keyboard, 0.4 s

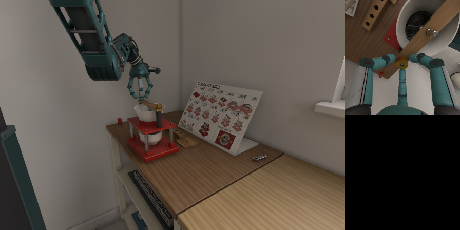R -153 186 836, -1 100 -1, -74 -1 -67, 39, tips 0 -29 152, 24 14 152, -23 13 152. Base. Camera 420, 0 32 95, 100 1 0

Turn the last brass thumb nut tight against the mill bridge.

> d1 i1 q26 x15 thumb 0 5 0 index -6 -3 0 middle 2 -2 0
